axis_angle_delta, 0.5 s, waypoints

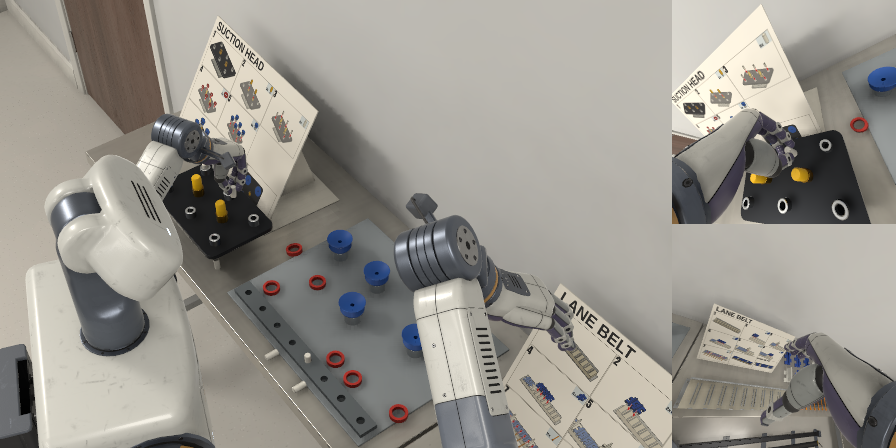R 500 -117 519, 0 0 -100, 100 0 0, 96, tips 15 -12 123, 21 106 124, 4 106 125, -13 107 122, -28 104 102. L 285 686 129, 0 0 -100, -78 -62 0, 1, tips 14 -38 124, 24 -57 126, 6 -51 124, -10 -42 56, -22 -42 51. Base. Camera 122 -775 1445, 18 69 -70, 96 -28 -3

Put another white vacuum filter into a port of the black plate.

right position: 0.0 0.0 0.0; thumb: 0.0 0.0 0.0
left position: -0.3 4.8 -2.4; rotation: 0.06 0.06 1.00 8.2; gripper: 0.0; thumb: 0.3 -0.9 -0.3; index: -0.2 0.9 -0.3; middle: 0.0 0.1 0.0; ring: 0.0 0.0 0.0; little: 0.1 0.1 0.1
base: 0.0 0.0 0.0
